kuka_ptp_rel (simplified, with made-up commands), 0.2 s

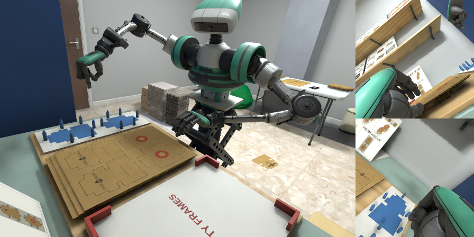R joints -49 146 55 88 83 -41 56, 656 -125 1063, 16 9 -98, 98 11 17, 0, tips 21 44 80, 18 48 125, 6 44 75, -10 40 67, -22 39 60. L joints 17 69 -57 134 115 60 -70, 461 176 932, 86 -9 -50, -50 5 -87, 15, tips 15 -32 125, 21 -61 126, 4 -62 125, -12 -62 122, -28 -64 109. Torso joints 245. Base. Camera 944 633 1279, -66 -63 -41, -71 70 8

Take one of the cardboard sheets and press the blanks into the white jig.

L: PTP_REL {A1 -0.08, A2 -0.70, A3 -0.22, A4 -0.93, A5 -0.67, A6 -0.20, A7 0.34}
L: GRIP(14.5)
